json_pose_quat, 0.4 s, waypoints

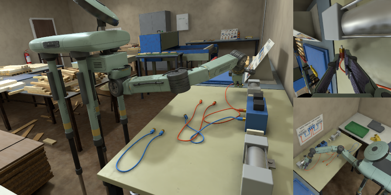R 816 392 903, 4 67 -74, -5 -74 -67, 13. Base. Camera 838 -840 1255, -45 83 -33, 89 45 -9
{"arm": {"position": [0.816, 0.392, 0.903], "rotation": [0.358, -0.933, 0.031, -0.011], "gripper": 0.013}, "base": [0.000, 0.000, 0.000]}

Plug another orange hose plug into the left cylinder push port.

{"arm": {"position": [0.820, 0.392, 0.903], "rotation": [0.356, -0.934, 0.032, -0.010], "gripper": 0.000}}
